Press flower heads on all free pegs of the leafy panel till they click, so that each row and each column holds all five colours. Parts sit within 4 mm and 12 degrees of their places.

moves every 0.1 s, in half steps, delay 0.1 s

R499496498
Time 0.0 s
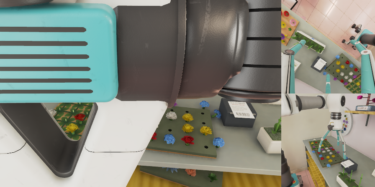C531 R617570383500600500400500497175t500404700i583548700m417548700e623507292

B501504499
B505513496
B511525492
R485494500 B516538488
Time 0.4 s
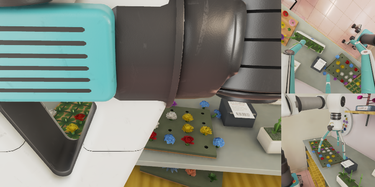C531 R615571383499600500400499498175t500404700i583548700m417548700e617507292

B519548485
B522554483
B524557482
B524557482
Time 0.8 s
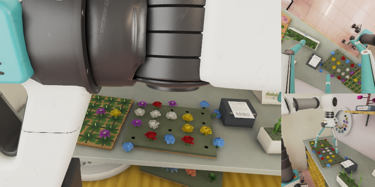C531 R596570385500600500400500502175t500404700i583548700m417548700e601507293

B523553482
B520547484
B517539487
B512529491
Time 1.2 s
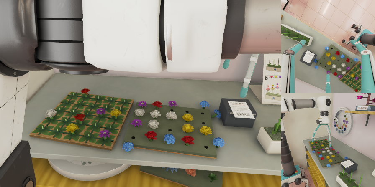C531 R577570388500600500400500507175t500404700i583548700m417548700e577507296

B507517495
hold
hold
hold
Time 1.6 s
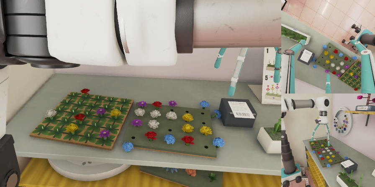C531 R572570389500600500400500509175t500404700i583548700m417548700e568507297

hold
hold
hold
hold
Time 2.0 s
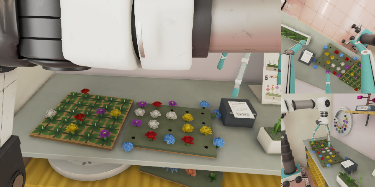C531 R574571389500600500400500509175t500404700i583548700m417548700e568507297

hold
hold
hold
R492500499500498500500t500501500i499499500m501499500
R486504502500496500500t500507500i494497500m506497500
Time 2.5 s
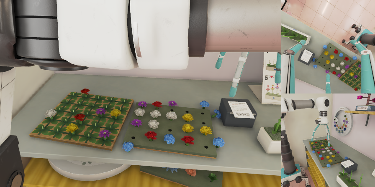C531 R573570389500600500400500509175t500404700i583548700m417548700e568507297

R477510504500492500500t500512500i490494500m510494500
R470516509500490500500t500511500i490495500m510495500
R462522512500488500500t500511500i491495500m509495500
R457524513500488500500t500511500i491495500m509495500
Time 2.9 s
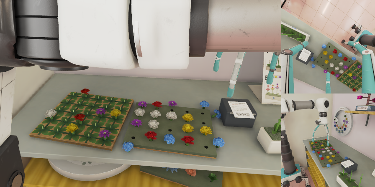C531 R569573390500600500400500504153t500417700i572542700m428542700e569507299

R453526513502488500500t500511500i491494500m509494500
R453526513502490500500t500511500i491494500m509494500
R451528512500490500500t500511500i491494500m509494500
R453528515500488500500t500511500i490495500m510495500
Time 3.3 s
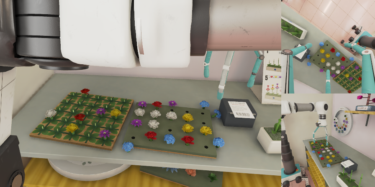C531 R562578393500600500400500497125t500432700i560534700m440534700e569508302

R453528515500488500500t500511500i490495500m510495500
R453526513500488500500t500511500i490495500m510495500
R451526512500490500500t500511500i490494500m510494500
R453526515500490500500t500512500i490494500m510494500
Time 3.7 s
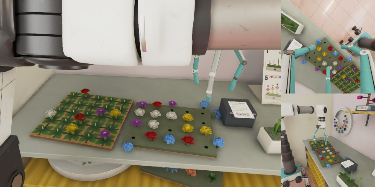C531 R554583396500600500401500489096t500447700i548528700m452528700e570510306

R453526515500488500500t500512500i490494500m510494500
R453526513502488500500t500512500i490494500m510494500
R453528513502488500500t500512500i490494500m510494500
R453528513502490500500t500505500i489494500m511494500
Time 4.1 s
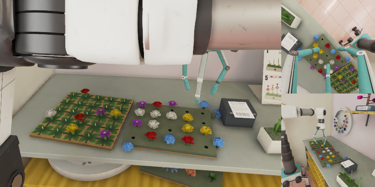C531 R547588398500600500401500483070t500460700i537521700m463521700e571511310

R455530513500490500500t500506500i495497500m505497500
R455532513500488500500t500501500i499499500m501499500
R458534511500488500500t500509498i493496498m507496498
R462538510500488500500t500502500i498499500m502499500
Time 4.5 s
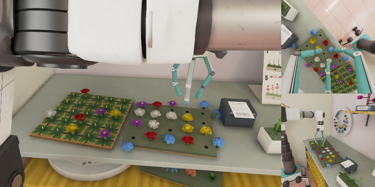C531 R539594401500600500403500477051t500469700i528516700m472516700e571514316

R466540509500490500500t500506499i493496499m507496499
R468542509500488500500t500497501i502501501m498501501
R473546506500488500500
R477548504502488500500
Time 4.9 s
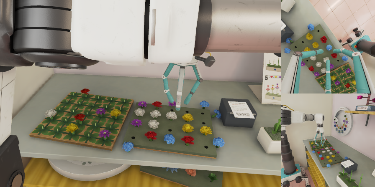C531 R532602403500600500405500469042t500472699i524514699m476514699e572518322

R481550503502490500500
R486552502502490500500
R489552502500490500500
R494552501500488500500
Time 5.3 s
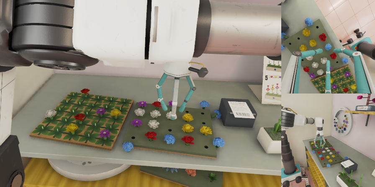C531 R529611404500600500407500463046t500470700i526515700m474515700e571520324

R494552499500488500500
R496552497502488500500
R496550497500490500500
R498544498500490498500
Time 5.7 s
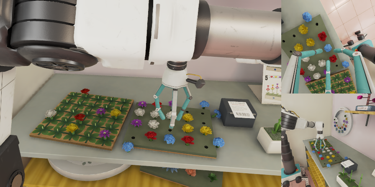C531 R529621404500600500410500457047t500470700i526515700m474515700e571523327

R498534500500488498500
R498526498502488500500
R498516498502490500500
R498508498500492500500
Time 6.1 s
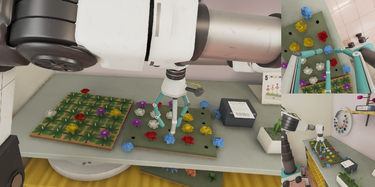C531 R529629404500600500414500450047t500470700i526515700m474515700e571526328

hold
hold
hold
hold
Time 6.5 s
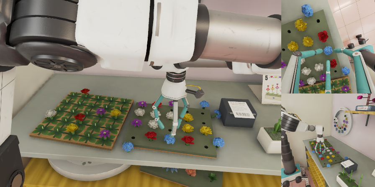C531 R529629404500600500415500447047t500470700i526515700m474515700e571526329

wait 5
R494494497
hold
hold
hold
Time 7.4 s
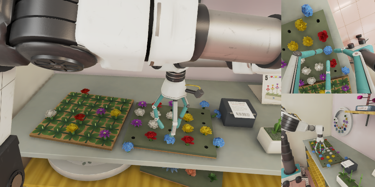C531 R529629404500600500415500447047t500470700i526515700m474515700e571526329

R498512498
R496528497
R496542497
R496548497e498510512
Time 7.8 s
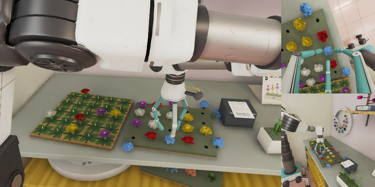C531 R528633404500600500415500447047t500470700i526515700m474515700e571528330

R498544498
R498532500
R498518498
hold
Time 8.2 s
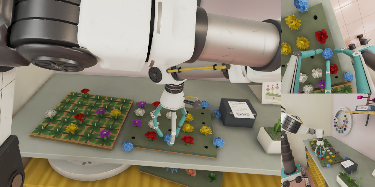C531 R529640404500600500415500447047t500470700i526515700m474515700e570529331

hold
Rt500503500i498499500m502499500
Rt500503499i497498499m503498499
Rt500502500i498499500m502499500
Rt500502499i497498499m503498499
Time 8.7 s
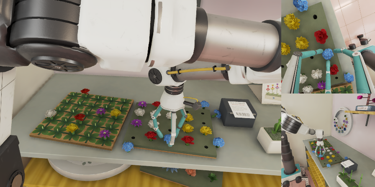C531 R528640404500600500415500447043t500473699i524514700m476514700e570530332

Rt500502500
Rt500501500
Rt500501500
hold
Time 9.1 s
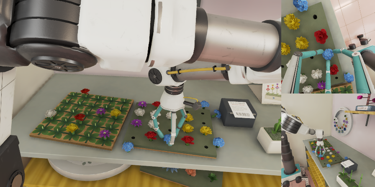C531 R528640404500600500415500447039t500474699i522513699m478513699e570530332

hold
hold
R498488500
R498474500
R498452500
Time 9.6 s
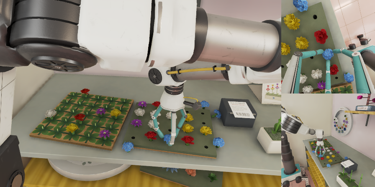C531 R528640404500600500415500447039t500474699i522513699m478513699e570530332

R494432499
R483412503
R464404510
R438416522
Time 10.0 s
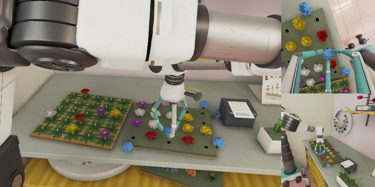C531 R528629404500600500415500447039t500474699i522513699m478513699e571526329

R414438531
R395464536
R388482539
R384494540
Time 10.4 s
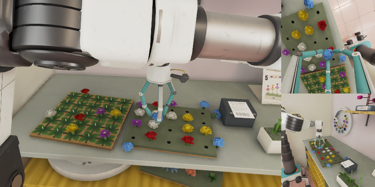C531 R512617410500600500415500447039t500474699i522513699m478513699e568531343

R386498540e462542597
R386498540t500502500
R386498538
R391498535i498499500
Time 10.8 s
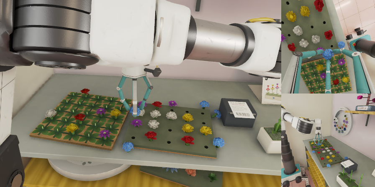C531 R494617417500600500415500447038t500474699i522513699m478513699e562537357

R402498533502500500500m502499500
R421496526
R443498517
R464498510
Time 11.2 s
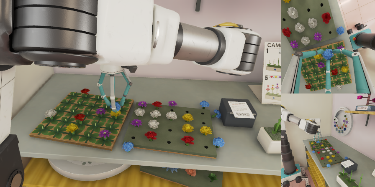C531 R477617423500600500415500447038t500475699i522513699m478513699e552544372

R479498505
R489498502
hold
hold
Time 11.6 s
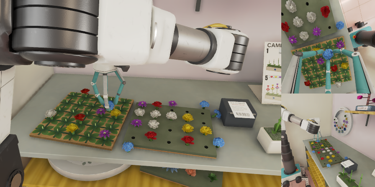C531 R472617425500600500415500447038t500475699i522513699m478513699e549545376

hold
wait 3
R498516498
R501536496
R501560496
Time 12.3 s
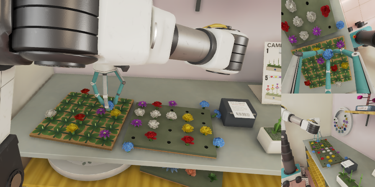C531 R472618425500600500415500447038t500475699i522513699m478513699e549546376

R501572496
R499572496
R498562498
R498544498e499512494
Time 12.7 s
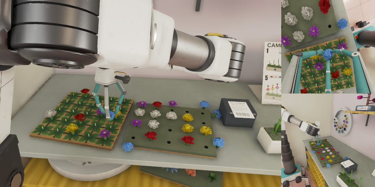C531 R472630425500600500415500447037t500475699i522513699m478512699e548551374

R500528498
R498512498
Rm501500500
hold
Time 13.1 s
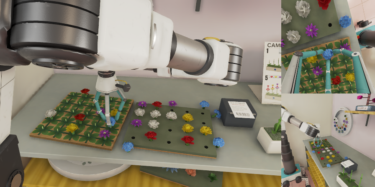C531 R472636425500600500415500447037t500475699i522513699m478512699e547553373

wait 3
Rm501499500
hold
hold
R498502500i499500500
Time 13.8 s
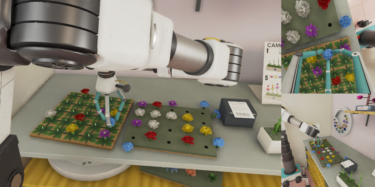C531 R472636425500600500415500447038t500475699i522513699m478513699e547553373

R498506500t500501500i499500500m500501500
R498506498t500499500i501500500m499501500
Rt500498500i502501500m498501500
Rt500497500i503501500m498501500
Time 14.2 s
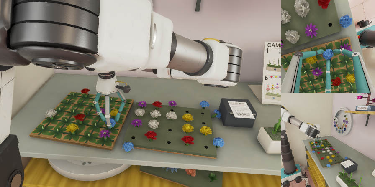C531 R472638425500600500415500447039t500475699i522513699m477514699e547553373

Ri502501500
Rt500498500
Rm499500500
R498488500
R498476500t500503500i498499500m502498500
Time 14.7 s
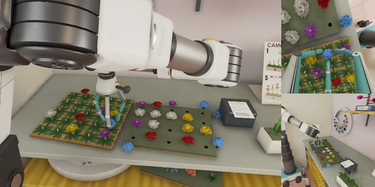C531 R472638424500600500415500447044t500471699i524514699m475514700e547553373

R498468500t500509500i493496500m508496500
R498470498t500512500i490494500m511494500
R498478498t500512500i490494500m511494500
Rt500504499i495497499m505497499
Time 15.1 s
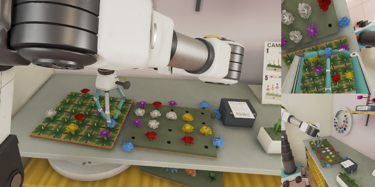C531 R472633425500600500415500447024t500482699i516509699m484509700e548552374

Rt500515495i482490493m518489493
R498500500t500502500i498499500m502499500
R498504500t500508498i491495497m510494497
R498506500t500495503i505503503m494504503
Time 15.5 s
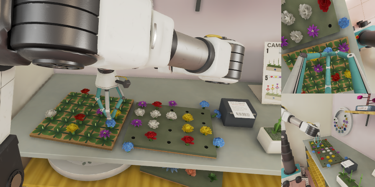C531 R473632425500600500415500447003t500491698i507504697m494503697e548551374

R498508498m495503502
R498510498
R498512498t500499500
R498514498m496502502
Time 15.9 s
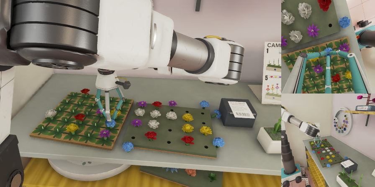C531 R472634425500600501415500447010t500488700i510506699m492505698e548552374

R499512496m496502502
hold
Rm494503504
Rm493503504
Rm492504505
Rt500497500i503502500m488506505
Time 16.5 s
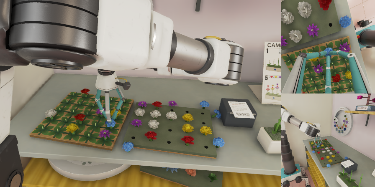C531 R472634425500600501415500447010t500487700i510506699m493505697e548552373

R501498496t500491500i508505500m481510505
R502486498t500485500i512507500m473514505
R513468508498498500500t500484500i515509500m466519504
R529454521500496500500t500488500i512507500m486508499
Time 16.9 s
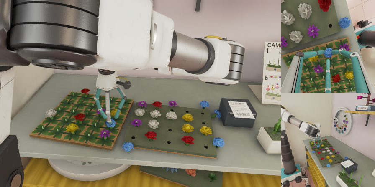C531 R473633425500600500415500447041t500475700i520512699m472515702e548552373

R553456535500494500500m501500498
R572470546500494500500m508496498
R583482554500494500500m506497499
R584492556500494498500
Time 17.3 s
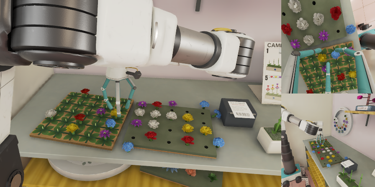C531 R483626432499600500417500444057t500466700i530517699m468518700e551547372

R581502553500494498500
R571508548500494498500
R555514537500494500500m501500500
R539518524500494500500
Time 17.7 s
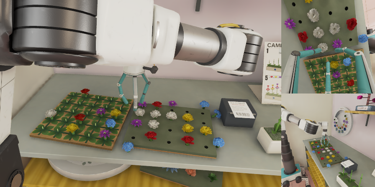C531 R497627441500600500419500441056t500466700i530517699m470517700e554543370

R520516513
R507510505502496498500
R500504500
hold
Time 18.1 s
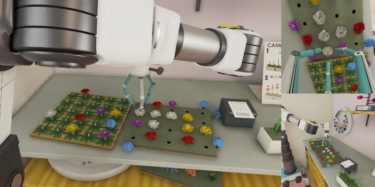C531 R501630444500600500421500439056t500466700i530517699m470517700e554544370

R498498498500500500500
hold
hold
hold
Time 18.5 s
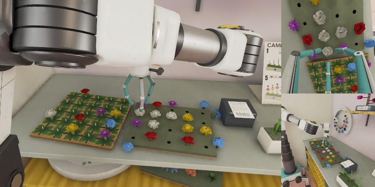C531 R501630444500600500421500439056t500466700i530517699m470517700e554544370

hold
R496510499500498500500
R496522501500494500500
R496534501500492500500
R498538502500492498500
R498536498e496508501
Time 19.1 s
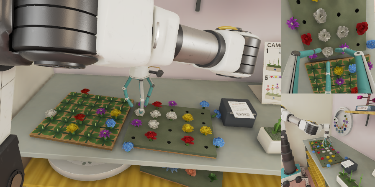C531 R501634445500600500423500437056t500466700i530517699m470517700e553545370

R498530498
R498516498
hold
R498500498
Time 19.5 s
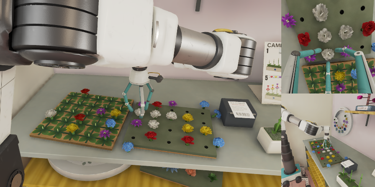C531 R501640445500600500424500435056t500466700i530517699m470517700e552547371

Rt500503500i498499500m502498500
Rt500502500m503498500
Rt500502500i497498500
Rt500502500i499499500
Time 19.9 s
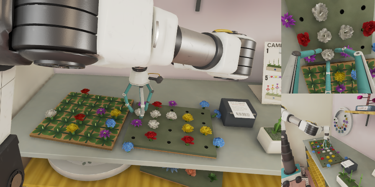C531 R501640445500600500424500435052t500468700i528516699m472516700e552547371

Ri498499500m501499500
Rt500502500i498499500m503498500
Rt500502500m502499500
Rm503499499
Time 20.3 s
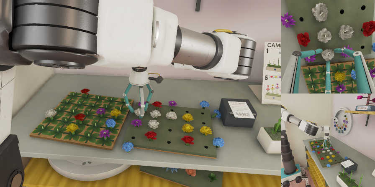C531 R501640445500600500424500435048t500470700i526515699m474515700e552547371

Ri498499499
hold
Rm501499500
Rt500502499i498499500
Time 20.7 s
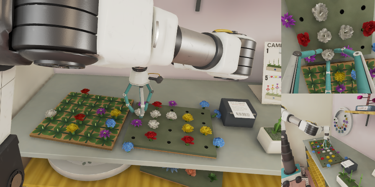C531 R501640445500600500424500435047t500470700i526515699m475515699e552547371

hold
hold
R496486499t500501500
R496472499
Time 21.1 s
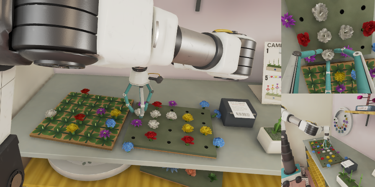C531 R501640445500600500424500435047t500471699i526515699m474515699e552547371

R498446500
R496426501
R487406518
R471398540
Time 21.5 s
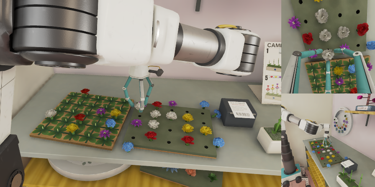C531 R501628446500600500424501435047t500471699i526515699m474515699e553543371

R452418569
R437446589
R432474596
R436488593e424500579
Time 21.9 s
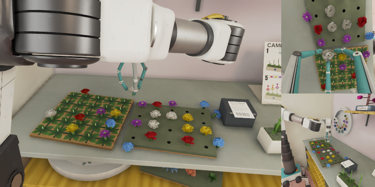C531 R493618458500600500424500435047t500471699i526515699m474515699e547541381

R449494575e438496561
R461496554502500500500i498500500
R477496533
R485498518
